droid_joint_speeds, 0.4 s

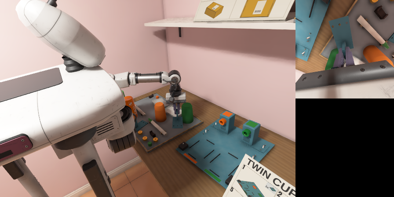R joints -82 105 87 117 -105 -86 -86, 636 164 932, 0 0 -100, -78 62 0, 7. Torso joints 598. Base. Camera 141 -529 1508, 37 80 -48, 86 -48 -15

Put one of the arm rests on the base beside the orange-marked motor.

[0.29, -0.06, -0.12, -0.07, -0.01, -0.14, 1.01, 1.00, 0.000, 0.000, 0.000, 0.000]
